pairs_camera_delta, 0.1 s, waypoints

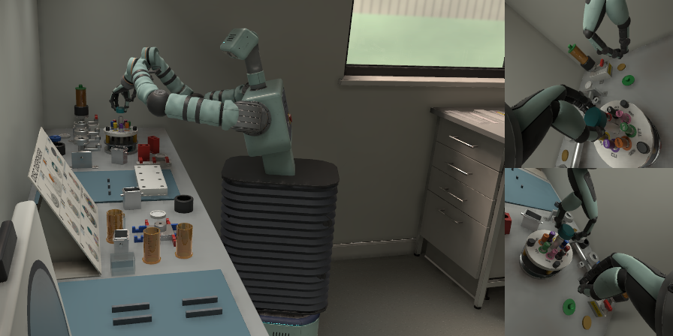R -517 -294 2384, -6 95 32, -81 14 -57, 0, tips 14 34 104, 18 45 105, 4 44 104. L -531 -240 2262, -6 95 32, 87 21 -45, 32, tips 13 -16 104, 20 -60 105, 5 -61 105. Base. Camera 713, 6 -94 -32

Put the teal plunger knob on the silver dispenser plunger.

R: position x=+0 y=+0 z=-1 rotation rx=-0.1 ry=+0.7 rz=+0.6 thumb thumb_x=+0 thumb_y=+1 thumb_z=+0 index index_x=+0 index_y=+0 index_z=-1 middle middle_x=+0 middle_y=+0 middle_z=+1 | L: position x=-2 y=+7 z=+1 rotation rx=+0.3 ry=+0.0 rz=+0.1 grip=-14 thumb thumb_x=+1 thumb_y=-12 thumb_z=-2 index index_x=-1 index_y=+4 index_z=-1 middle middle_x=+0 middle_y=+5 middle_z=-1 | base forward=+0 left=+0 turn_left=+0.0
